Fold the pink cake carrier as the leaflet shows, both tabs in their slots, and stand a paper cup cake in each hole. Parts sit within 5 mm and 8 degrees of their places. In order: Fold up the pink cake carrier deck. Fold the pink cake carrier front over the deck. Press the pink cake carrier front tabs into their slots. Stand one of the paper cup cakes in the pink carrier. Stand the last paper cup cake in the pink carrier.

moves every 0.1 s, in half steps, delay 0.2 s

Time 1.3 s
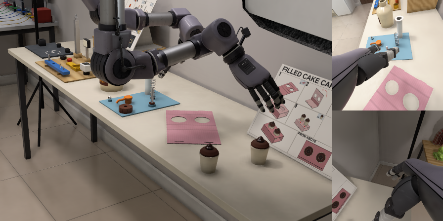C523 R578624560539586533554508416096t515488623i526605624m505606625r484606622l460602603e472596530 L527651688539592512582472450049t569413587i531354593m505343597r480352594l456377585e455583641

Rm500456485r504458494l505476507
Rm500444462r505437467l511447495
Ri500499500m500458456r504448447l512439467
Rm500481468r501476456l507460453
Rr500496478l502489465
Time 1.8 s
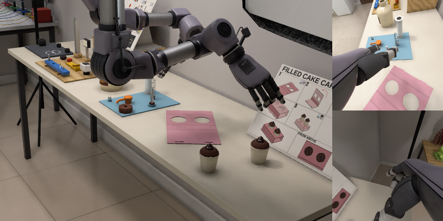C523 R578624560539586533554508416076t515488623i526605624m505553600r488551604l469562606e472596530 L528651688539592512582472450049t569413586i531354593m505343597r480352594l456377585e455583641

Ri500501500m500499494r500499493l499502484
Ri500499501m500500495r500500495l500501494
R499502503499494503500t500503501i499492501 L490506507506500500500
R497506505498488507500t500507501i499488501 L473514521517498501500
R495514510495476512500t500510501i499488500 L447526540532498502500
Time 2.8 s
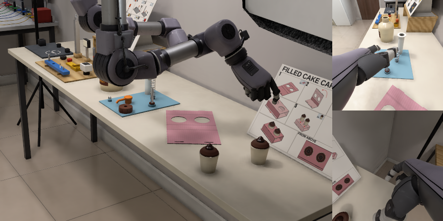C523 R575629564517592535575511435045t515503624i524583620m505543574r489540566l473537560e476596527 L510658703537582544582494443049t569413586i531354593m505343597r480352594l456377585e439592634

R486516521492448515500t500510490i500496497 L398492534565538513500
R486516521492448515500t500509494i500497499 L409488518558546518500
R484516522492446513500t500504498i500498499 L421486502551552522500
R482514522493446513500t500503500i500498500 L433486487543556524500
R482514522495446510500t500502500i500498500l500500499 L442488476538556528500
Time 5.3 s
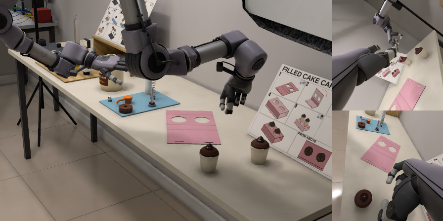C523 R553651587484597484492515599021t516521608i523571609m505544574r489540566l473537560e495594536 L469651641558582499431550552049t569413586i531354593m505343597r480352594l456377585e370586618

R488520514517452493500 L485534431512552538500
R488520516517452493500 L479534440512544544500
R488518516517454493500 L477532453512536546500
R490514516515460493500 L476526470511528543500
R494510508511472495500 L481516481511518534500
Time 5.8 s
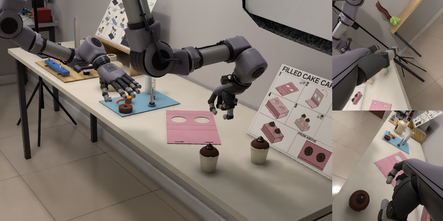C523 R551656591497600493450504587021t516521608i523571609m505544574r489540566l473537560e497594542 L464660623524597490450521584049t569413586i531354593m505343597r480352593l456377585e380590617

R495506506506484498500 L487508492507508521500
hold
L498500501499500503500
R500500500500500500500 L500500500
hold
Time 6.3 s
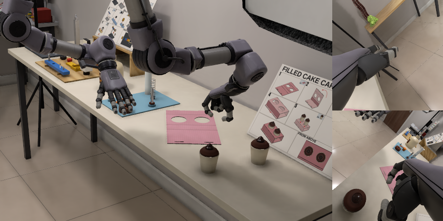C523 R550658594500600500436500577021t516521608i523571609m505544574r489540566l473537560e498593544 L460663620503600496457505590049t569413586i531354593m505343597r480352594l456377585e384591615

hold
B502499503
B506497512
B512495525
B518493538
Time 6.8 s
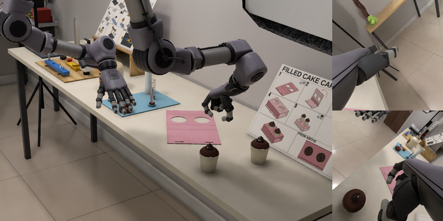C523 R550659595500600500435500576021t516521608i523571609m505544574r489540566l473537560e499593545 L460663620502600495456505590049t569413586i531354593m505343597r480352594l456377585e385591614

B524490550
B529488560
B533487568
B535486573
B537486577
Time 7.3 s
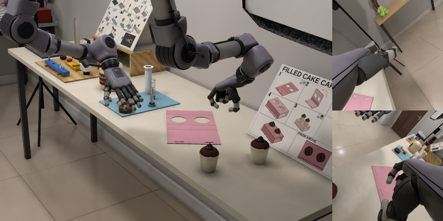C523 R559658620500600500422500562021t516521608i523571609m505543574r489540566l473537560e518593561 L465663628504600496440506580049t569413586i531354593m505343597r480352594l456377585e392591608

B538486578
B539485579
B537485577
B535486573
B532488566
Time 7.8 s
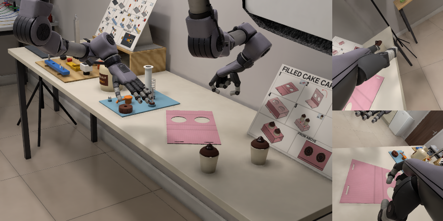C523 R562658660500600500407500537021t516521608i523571609m505543574r489540566l473537560e539593592 L470663641505600497420506560049t569413586i531354593m505343597r480352594l456377585e405591602

B528489558
B523491549
B518493537
B512495524
B505497511
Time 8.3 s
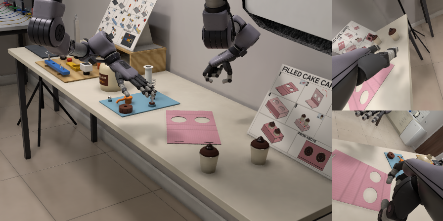C523 R557658688500600500402500518021t516521608i523571609m505543574r489540566l473537560e548593617 L471663651505600498410506543049t569413586i531354593m505343597r480352594l456377585e415591600

hold
hold
hold
hold
hold
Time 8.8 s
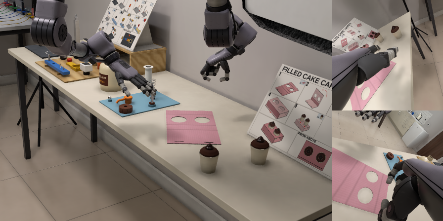C523 R556658690500600500401500517021t516521608i523571609m505543574r489540566l473537560e549593619 L471663652505600498409505541049t569413586i531354593m505343597r480352594l456377585e416591599

hold
R500506500e500506500 L500506500e500506500
R500520500e500520500 L500520500e500520500
R500534500e500536500 L500534500e500536500
R500546500e500544500 L500546500e500544500
R500556500e499544504 L500556500e501546504
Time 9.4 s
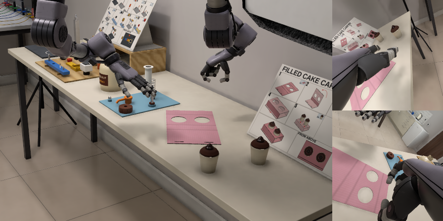C523 R556661690500600500401500517021t516521608i523571609m505543574r489540566l473537560e549597619 L471666652505600498409505541049t569413586i531354593m505343597r480352594l456377585e416595599

R500552500e499542503 L500552500e501544502
R500548500e500544500 L500546500e500544500
R500540500e499542498 L500540500e500542500
R499542498e500544500 L500544500e500542500
R500540500e499542498 L500540500e500542500
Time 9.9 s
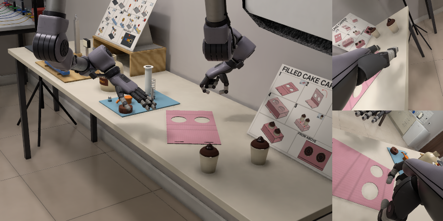C523 R556674690500600500401500517021t516521608i523571609m505543574r489540566l473537560e549608619 L471679652505600498409505541049t569413586i531354593m505343597r480352594l456377585e416607600

R500540500e500544500 L500540500e499542498
R500532500e499544498 L500532500e499542496
R500518500e501530496 L500518500e499528496
hold
hold
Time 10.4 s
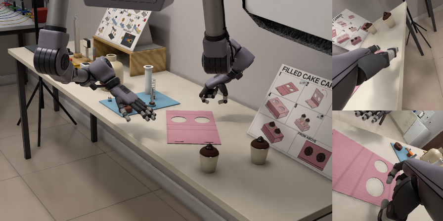C523 R556684690500600500401500517021t516521608i523571609m505543574r489540566l473537560e549619619 L471689652505600498409505541049t569413586i531354593m505343597r480352594l456377585e416617599

hold
hold
R497528497
R496556495500502500500
R496568493
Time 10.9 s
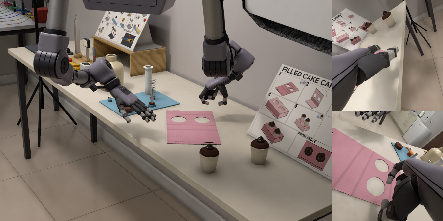C523 R556684690500600500401500517021t516521608i523571609m505543574r489540566l473537560e549619619 L471689652505600498409505541049t569413586i531354593m505343597r480352594l456377585e416617599

R498562494t500501500
R499546496i500499500
R499528498
R500518500
R500512500
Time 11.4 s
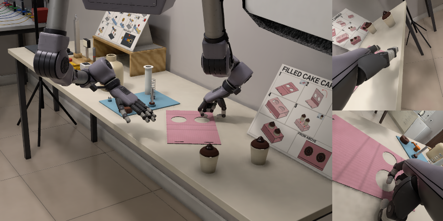C523 R556699689500600500402500517020t516522608i523571609m505544574r489540566l473537560e549618623 L471689652505600498409505541049t569413586i531354593m505343597r480352594l456377585e416617599

R501506502
hold
R500500500
hold
hold
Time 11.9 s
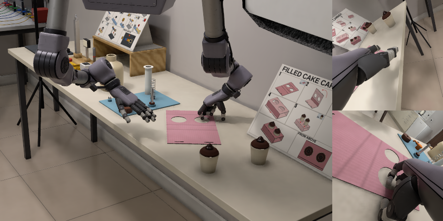C523 R556701689500600500402500517020t516522608i523570609m505544574r489540566l473537560e549617624 L471689652505600498409505541049t569413586i531354593m505343597r480352594l456377585e416617599

hold
R500504500
R500506500
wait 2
R500502500t500501501i500499501
Rt500504501i500496501
hold
Ri500495500
Rt499503500i499495500
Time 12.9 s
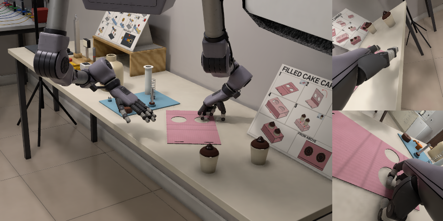C523 R556701689500600500402500517017t516524608i523568609m505544574r489540566l473537560e549617625 L471689652505600498409505541049t569413586i531354593m505343597r480352594l456377585e416617599

R497502499i499495500
R497500499i500495500
Rt500502500i500495500
Rt500503500i499495500
R500498500t500504500i499495500
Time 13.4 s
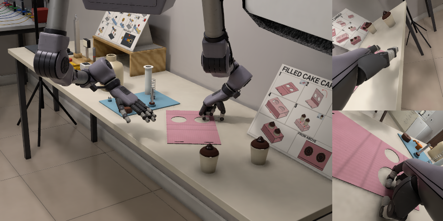C523 R555701689500600500402500517010t515528608i522561609m505544574r489540566l473537560e549617624 L471689652505600498409505541049t569413586i531354593m505343597r480352594l456377585e416617599

R494496494500502500500t500499500i500499500
R486496488500506500500t501504498i500496497m500500499r500500499l500500499
R472498477500510500500m500500498r500500498l500500498 L499500498
R466500473500512500500t501507497i499494497m500500497r500500497
R469500476500512500500t501508498m500500497l500500498
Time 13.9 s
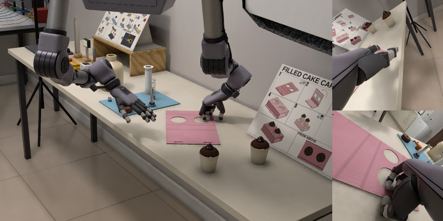C523 R554701687500600500402500520007t515529608i522558610m505544574r489540566l473537559e546619619 L471689652505600498409505541049t569413586i531354593m505343597r480352594l456377585e416617599

R478500484500508500500i499492497m500500497r500501498l500501498
R489500491t502509497r500501498
Rt502510496i499491495m500500498l500501498
hold
Rt502512495i499490494r500500499
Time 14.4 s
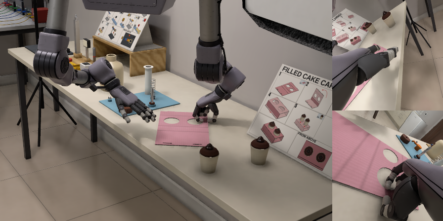C523 R548701683500600500404500527006t515529609i522557610m505544570r489541562l473538556e542621612 L471689652505600498409505541049t569413586i531354593m505343597r480352594l456377585e416617599

L502504499
Rt502513494i499488493m500500499r500500499 L517520495
R500500500500502500500t502514494 L534538487500498500500
Ri499487492r500500499l500500499 L545548484500496500500
R502500499t503515493 L541550485
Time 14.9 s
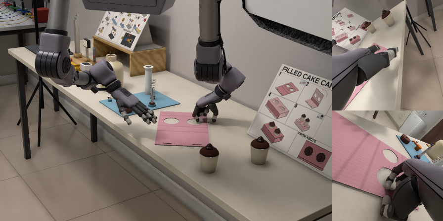C523 R548701683500600500404500527006t515529609i522557610m505544568r488541561l473539555e542621612 L474693651505600498409505541049t569413586i531354593m505343597r480352594l456377585e420617599

L529542491
Rt503517493i499485491m500500499 L516534497
L506530500501500502500
Rt504518492i499484490r500501499 L500530500501500504500
L498524501504500507500
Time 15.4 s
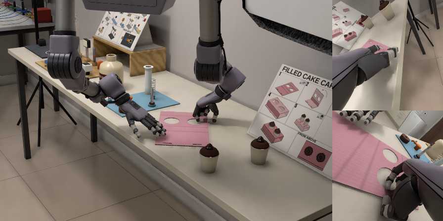C523 R548701683500600500404500528006t515529609i522558611m505544567r488541560l473539554e542621612 L481704649504600498408505540049t569413586i531354593m505343597r480352594l456377585e427619602

R500498500503498501500t504519490i499483488m500501499l500501499 L496518499505500509500m500501501
R499494498508496500500 L495516497503500510500i500500501m500503505
R499488496515494500500t504520489i499482487r500500499 L495518497503500510500m500505507
R500480494523496499500 Li500503504m500507510r500503504
R501474489527498498500t504521488i499481486m500500499r500500499l500500499 L499514496504500511500m500508512
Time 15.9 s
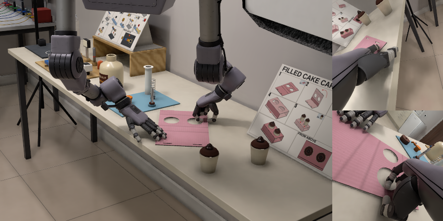C523 R548699683500600506403499525007t515529610i522557611m505545566r488542559l472540553e542621610 L480707649503600499408503540053t569413586i531351589m505338590r479349589l456377585e427619603

R500468487533500498500 Li499504506m500510514r501504506
R499464484535500499500t504523487i499480485m500500499r500500499 Li499505507m500511515r501505507
R499460477541498498500 L496514495i499505508m500511515
R497458471546498498500t504524487i498479484m500500499 Lm500513516r501505507
R497458465552498498500 Li499505507m500513517r501505507
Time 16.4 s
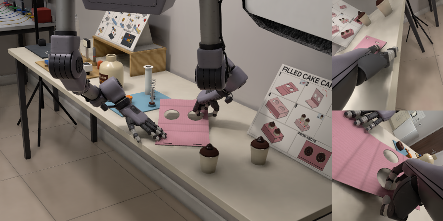C523 R548691681502594535403494524006t515530610i522558611m505545565r488542557l472539552e543622591 L480707649504600499408504540052t569413586i531352591m505339591r479350591l456377585e427619603

R498462459552500498500t504525486i498478482m500500499r500501499l500500499 Li499504505m500514517r501506508
R496464455549500497500 Lm500515518
R496468453546500498500t505526485i498477481m500500499l500501499 Lm500515518
R496474453539498498500 Li500502503m500515518
R496480453533498498500 Lm500516518
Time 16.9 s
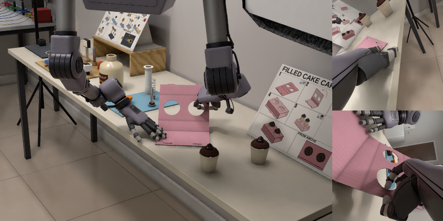C523 R547679672505567574403486519006t514530610i522558611m505545564r488543556l472540551e549614565 L481706649505600499408505540050t569413586i531354593m505341594r479352593l456377585e427619603

R496486459525498500500 L493518498505498517500i500502502
R496492468519498500500 Li500503503m500517519
R497496482 Li500504504m500518519
Li500503503
Li500503502m500518519
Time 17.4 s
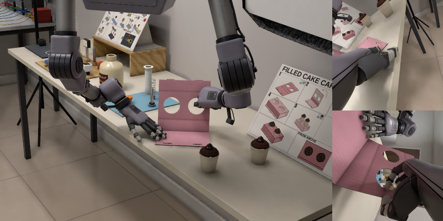C523 R547676666505553585403484516006t514530610i522558611m505545563r488543556l472540551e556608556 L481706649505600499408505540050t569413586i531354594m505341595r480352594l456377584e426619603

R499502496 L491520499i500502501m500518519
Rt504520489i498481486 Li500501499
R498504507492500500500t501507497i499493496 Li500500498m500519520r500504504
R500508519484500501500t500499500i500501500 Li500499497
R499514536471498501500 Li500498496r500503503
R502520546461498502500t500499500i500502500 Li500498495m500520521
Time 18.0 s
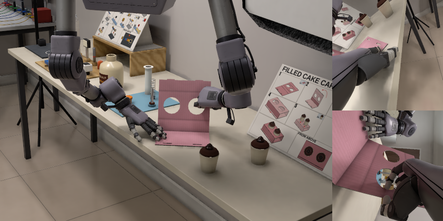C523 R547677667505557582403484517006t514529610i522557611m505545563r488543556l472540551e554609557 L481706649506600499408506540050t569413586i531354594m505342595r480353594l455377584e426619603

R502526547454500502500t501497500i501506500m500499504r500498504l500498503 Li500497494r500503504
R505524542454502502500t501494499i501508499m500499507r500499505l501498505 Li500497494m500521522
R505506536455508510500t501492499i501510499m500498507r500499505l501498506 Li500497494m500522523
R510484531455514516500t500492500i501509499m500500506r500499505l500499505 Li500497493m500523523
R515468533449518524500t500496500m500500504r500499504 Li500498495
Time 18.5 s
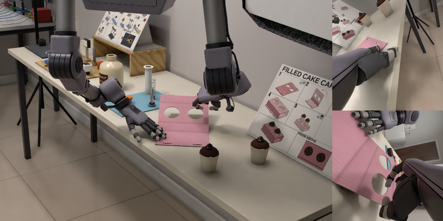C523 R548682677502583556403487523015t515524609i523566610m505543569r488542561l473538556e546618575 L481707649505600499408505540051t569413586i531352591m505341594r479352593l455377584e427619603

R516462537444520528500t500499500m500501503r500499504l500500502 Li500501501m500524524
R519460540440520529500t500501500 Li500502503m500524524r500503504
R518464538438522530500 Lm500525524
R519464540438522530500t500501500
R519464540440522529500 Lm500525524
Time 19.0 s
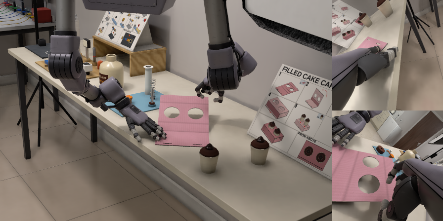C523 R551674684486598510413483547022t515521609i523572610m505544574r489540566l473538559e553620596 L481706649505600499408505539050t569413586i531353593m505341595r480352594l455377584e427619603

R517468534448518527500 Lm500525524r500502503
R513476527458514521500 Lm500526525
R507486515474510512500 Lr500502502
hold
Li500500499m500527525r500500501
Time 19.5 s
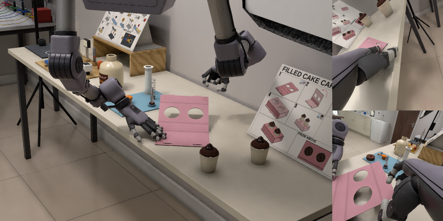C523 R555666691464590474425489565021t515521609i523572610m505544574r489540566l473538559e560616617 L481706649506600499408505540050t569413586i531353593m505342596r480353595l455376584e426619603

Li500500499r500499498
R499500503 Li500500498
Li500500498m500527525r500501500
Rt500499501i500501502m500500501 Li500499497r500501501
Rt500495507i500508510m500501512 Li500499496r500499500
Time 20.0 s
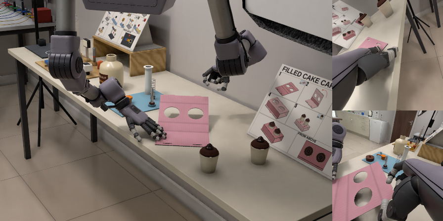C523 R554666691464590473425490566021t515521609i523572610m505544574r489540566l473538559e560616617 L481706649506600499408506539050t569413586i531354594m505342596r480352593l455376584e426619603

Rt500483514i501520515m500509532 Li500498495
Rt500472513i502527512m500538547
Rt500474507i502522505m500559538 Li500500501
Rm500547518 Li500501503m500528526
Ri501505499m500528502
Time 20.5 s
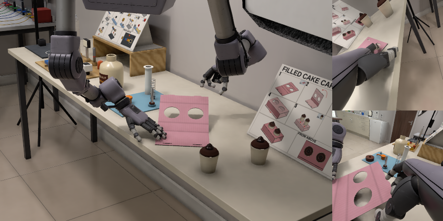C523 R554666691464590473425490566078t515496624i525600625m505576623r489540566l473538559e560616617 L481706649506600499408506539051t569413586i531352589m505342596r479352593l455376583e426619603

Rt500497499m500511499 Li500501502
Lm500529526
Rt500498500i500501500
hold
hold
hold
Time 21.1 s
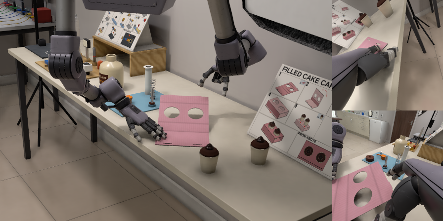C523 R554666691464590473425490566096t515488623i526606624m505606625r489540566l473538559e560616617 L481706649506600499408506539050t569413586i531353592m505342596r479352593l455376583e426619603

R500504506499504503500t500507502i500498501m500497501
R500510515497508505500t500510501i500495501m500493500 Li500501501
R502514527496512508500t500511501i499492501m500490500
R502516533495516510500t500510500i499491500m500489500
R504520539493520513500t500504500i499490500m500490500
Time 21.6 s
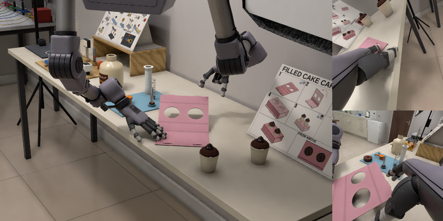C523 R555668694460588474429489569087t515497625i525600626m505599625r489540566l473538559e561616619 L481706649506600499408506539050t569413586i531354593m505342596r479352593l455376583e426619603

R504522541493520513500t500505500i499491500m500495500
R503522543493522513500t500504500i500496500m500495500
R503522543493522513500t500505500m500498500
R502522541493522513500t500516499i500494500m500492499r500500498l500500499
R502526539493520511500t500502500i500499500m500499500r500499500l500500501
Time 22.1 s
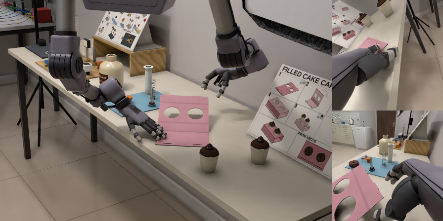C523 R555673704446581477444486582069t515505624i524589626m505589625r489540566l473538559e563612630 L481706649506600499408506539050t569413586i531354593m505342596r479352593l455376583e426619603

R493540532495514506500t500497500i500499500r500500501
R484550522499508503500i500502500r500500501l500500501
R466540513498506501500t500496500
R452520507496506499500
R449508499491504499500
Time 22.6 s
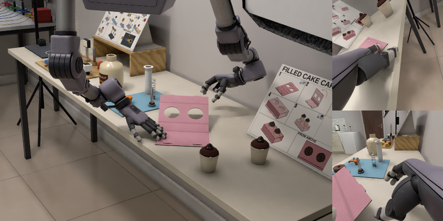C523 R552682712438576480455486588066t515506624i524587626m505588625r489540566l473538560e562605643 L481706649506600499408506540050t569413586i531354593m505342596r479352593l455376583e426619603

R457496497487504498500
R474468485489504497500
R485446467492504496500
R490432449490504495500
R489426438481504493500
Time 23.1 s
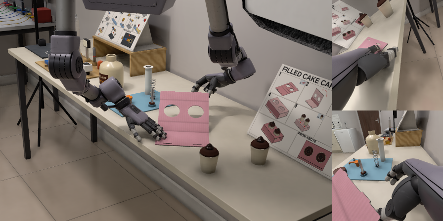C523 R543677708439576476458495591067t515506624i524588626m505588625r489540566l473538560e554614630 L481706649506600499408506540050t569413586i531354593m505342596r479352593l455376583e427619603

R489426426474504489500
R491436411471504488500
R492446400473502487500
R493460391479500486500 Li500501501
R493470385485498486500 Li500501502
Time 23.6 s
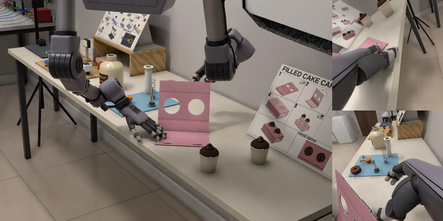C523 R541660688446576464463517591066t515506624i524588626m505588625r489540566l473538560e550621608 L481706649506600499408506539050t569413586i531354593m505342596r479352593l455376583e426619603

R491484379493496490500
R491496379498496492500 Li500502503m500528526
R493512383502496493500t501498500 Li500502502
R493528389502496493500
R493546397501498496500
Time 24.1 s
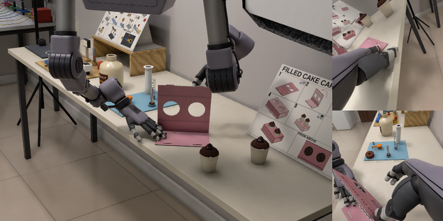C523 R540656658455579459464526590065t515507624i524588626m505588625r489540566l473538560e550618578 L481706649506600499408506539050t569413586i531354594m505342596r479352593l455376583e426619603

R493558410501498497500t500497500
R494568420503496497500 Li500501502l500499498
R495572437506494498500t500496500 Ll500498497
R498568454508496500500 Li500502502
R499560465510498499500t499496499
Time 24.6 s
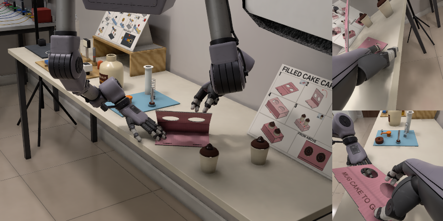C523 R539671636459582460462524589066t516507625i524588626m505588625r489540566l473538560e549610557 L481706649506600499408506539050t569413586i531354593m505342596r479352593l455376584e426619603

R500546475510500497500 Ll499498496
R500534487508500498500
R500518494 Li500502503l499497495
Li500503504
Rt499500501 Ll499497494
